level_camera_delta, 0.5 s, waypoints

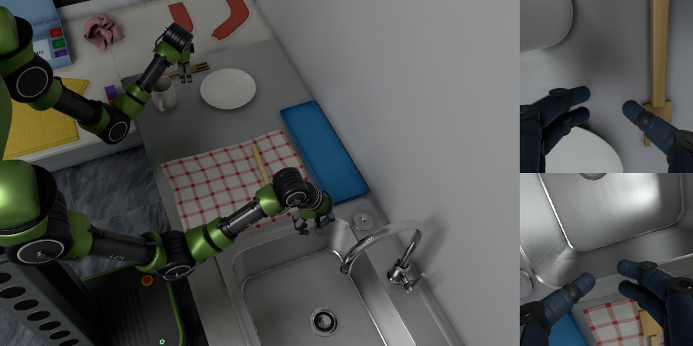R 137 1235 660, 0 100 1, -99 0 -16, 21, tips 0 -20 145, 12 19 146, -12 19 146. L -273 1284 1304, 1 100 -1, -14 1 99, 31, tips 0 25 145, 12 -24 146, -12 -24 147. Base. Camera 1334, -1 83 56, 100 1 0

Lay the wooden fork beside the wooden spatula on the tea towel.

R500500500500500500501t500500500i500500500m500500500 L463515556500481501500t500499500i500501500m500500500 B500500500
